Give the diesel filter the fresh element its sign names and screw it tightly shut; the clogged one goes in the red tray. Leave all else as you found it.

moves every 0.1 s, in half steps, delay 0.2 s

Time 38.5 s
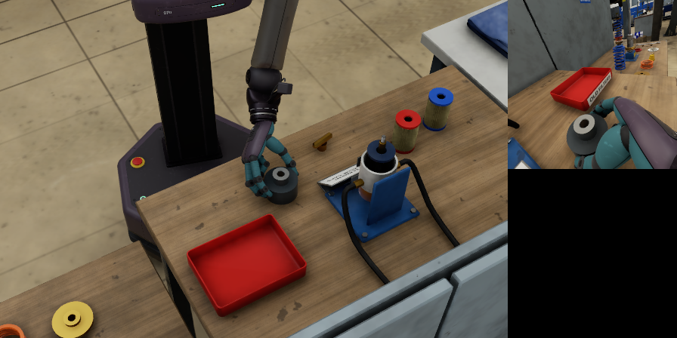C550 R506800490553565445428500430067t517506624i523588625m506588625r490543556l478541551e515687565

Rt500499500i500501500m500501500
Rt500497500i500504500m500503500
Rt500496500i500506500m500506500
Rt500485499i500512500m500516500r500498503l500499501
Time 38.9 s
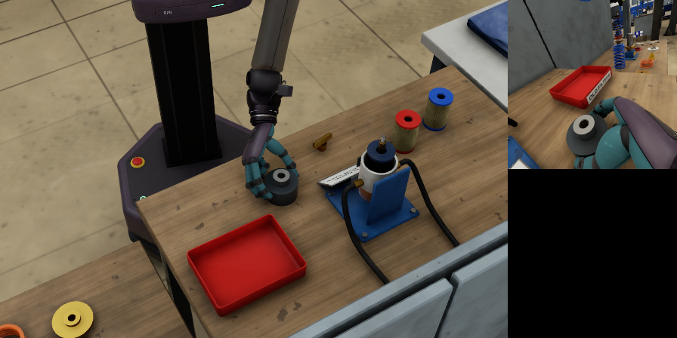C550 R506801490553565446428500430069t516504624i524589625m506588625r490543556l478541551e515688564

Rt499487499i500509500m500511500r500497504l501498505
Rt499492500i500506500r500498507l500499504
Rt499500500r500500504l500499503
Rr500500503l500500502
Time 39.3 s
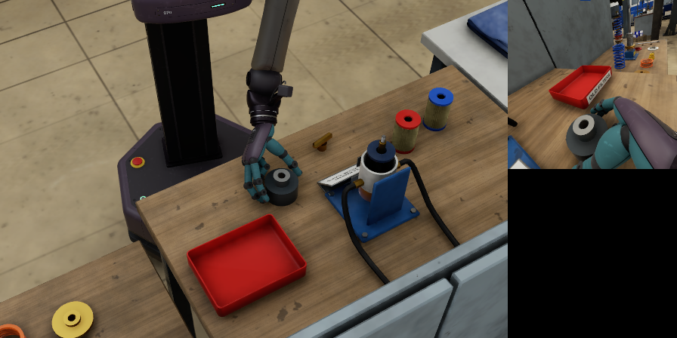C550 R506801490553565446428500430096t516490624i524601625m506602625r490541559l478540554e515688564

Rr500500502
Rr500500502l501500502
Rr500500502
Rr500500502l500500502
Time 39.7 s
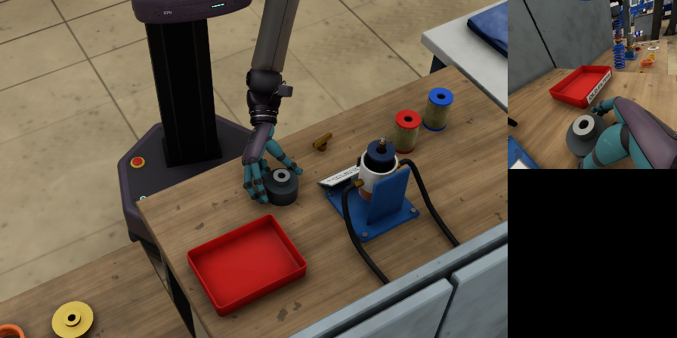C550 R506801490553565446428500430096t515491624i524602625m506602625r490540564l478540557e515688564

hold
Rl500500501
hold
R493494505
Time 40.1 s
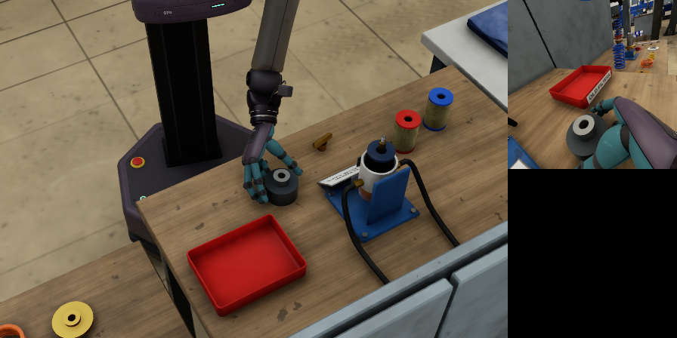C550 R506801490553565446428500430095t515492624i524602625m506602625r490540566l478540559e515688564

R486484512
R474468526
R460448541e488452521
R465426544500498500500t500505501i500498500m500498500
R485404535499494498500t500511502i500495501m500495500r500500498l501500499
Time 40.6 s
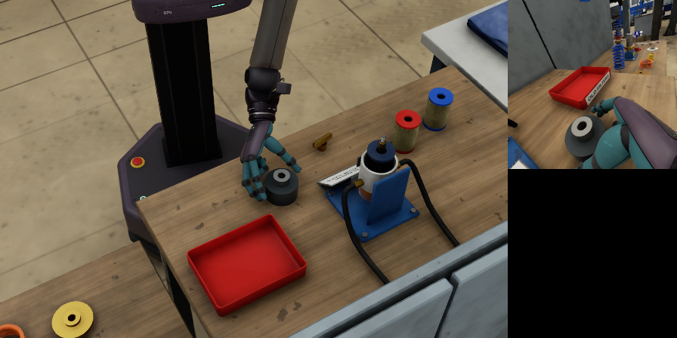C550 R504799491553565446428500430095t515492624i524602625m506602625r490540566l478539559e514686565

R522394517499490498500t500505501i500498500m500498500r500499500l501500500
R558396498499486498500t500512501i500494501m500494500r500500498l500500499
R587406485497484500500t500499500i500499500m500498500r500500501l500500501e472426561
R604416478496484498500t500509501i500495501m500493500r500501499l500500499e484446560
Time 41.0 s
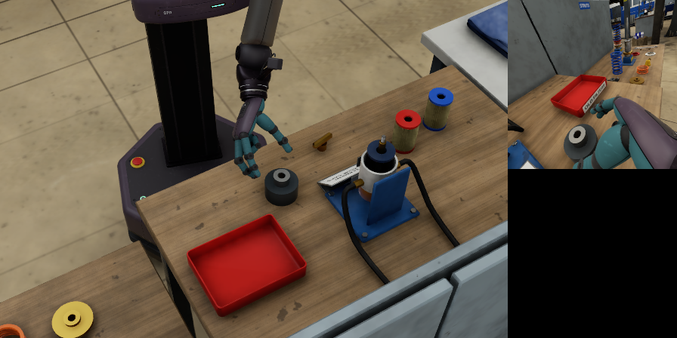C550 R502786497554565447430501429084t515499625i524598626m506598625r490540565l479539558e510673570

R615424475498484497500t500496499i500501499m500499500r500500501l500500501
R618428473498484497500t500507500i500497500m500495500r500500499l500500499
R618430473499484498500t500492498i500503499m501500500r500500501l500500501
R619430474499484498500t500503500i500498500m500495500r500500499l501500500
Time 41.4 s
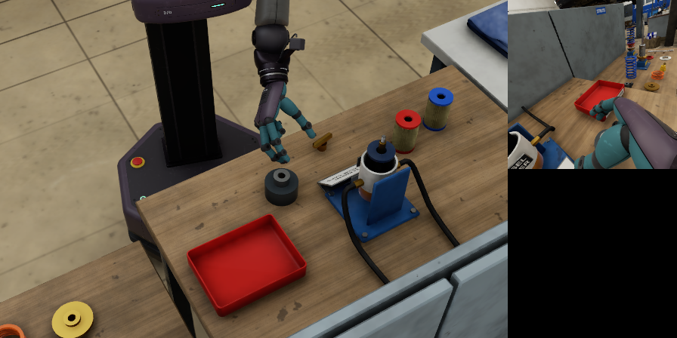C550 R519771494560564452437500422076t515503626i524595626m506594625r490540565l478539559e506661581

R614440473499486498500t500497499i500498500m501500500r500500501l501500501
R608456470499488498500t500506500m500496500r500500499
R595484467499492498500t500500499i500497500m500500501r500500501e539542517
R579514466t500504500m500496500e548558505
